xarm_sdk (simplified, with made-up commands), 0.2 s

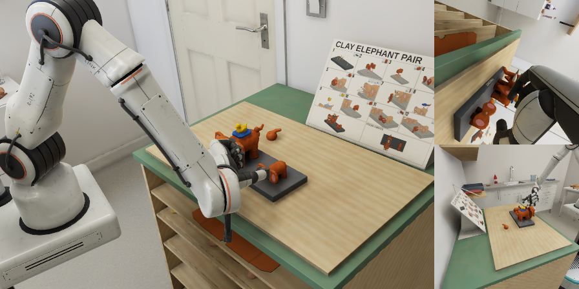R 536 -174 111, 92 22 -34, -27 96 -11, 30, tips 23 30 161, 23 102 159, 9 62 105, -14 57 94, -31 56 84. Base. Camera 64 -934 730, 38 76 -52, 86 -50 -11
arm.set_servo_cartesian([535.6, -173.6, 110.7, -162.6, 69.3, -148.2])
arm.set_gripper_position(190)
arm.move_thumb(23.2, 30.2, 161.1)
arm.move_index(23.0, 102.0, 158.9)
arm.move_middle(8.8, 61.8, 105.4)
arm.move_ring(-14.0, 57.0, 93.9)
arm.move_little(-30.6, 55.6, 84.4)
base.move(0.0, 0.0, 0.0)

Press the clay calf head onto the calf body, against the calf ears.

arm.set_servo_cartesian([556.0, -153.5, 150.5, -146.4, 60.8, -120.9])
arm.set_gripper_position(160)
arm.move_thumb(24.2, 36.2, 155.1)
arm.move_index(24.0, 97.0, 156.9)
arm.move_middle(8.9, 61.8, 104.8)
arm.move_little(-30.3, 55.6, 84.6)
base.move(0.0, 0.1, 0.0)
